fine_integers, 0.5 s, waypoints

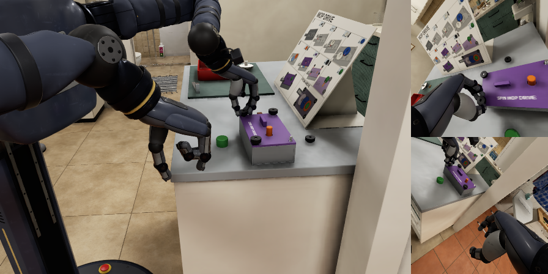R 452 -107 1006, 0 0 -100, 69 72 0, 27, tips 15 17 124, 15 75 125, 6 43 74, -10 41 66, -21 39 59. L 447 280 951, 1 -1 -100, -60 -80 1, 14, tips 14 -32 124, 24 -62 125, 5 -62 125, -10 -43 56, -22 -42 51. Base. Camera 655 -511 1286, -33 83 -45, 93 35 -4
45244,-10716,100637,11723,29106,-4,2678,1534,1746,12441,1517,7537,12519,647,4310,7371,-976,4060,6557,-2147,3925,5944,44673,28042,95143,29721,-9874,139,1428,1422,-3246,12399,2405,-6191,12529,522,-6158,12503,-1007,-4297,5591,-2187,-4172,5069,0,0,0

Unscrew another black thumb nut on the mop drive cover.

45231,-10668,100633,11722,29116,2,2660,1521,1756,12441,1522,7518,12517,649,4341,7347,-979,4058,6560,-2109,3847,5891,44716,28048,95223,31397,715,-20,0,1752,-5039,11784,2217,-5232,12224,571,-5320,12181,-1035,-4251,5612,-2138,-4139,5116,-2,-6,-3
